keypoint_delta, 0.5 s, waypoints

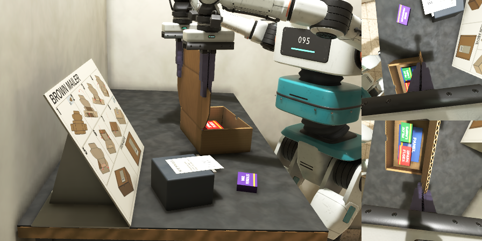R 11 238 1274, 2 100 0, -97 2 -25, 2. L 79 238 1014, 1 100 0, -97 1 -25, 2. Camera 1282, 1 30 95, 100 -4 0

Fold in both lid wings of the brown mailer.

R503500493496500495504500504 L507499495505500498493500503
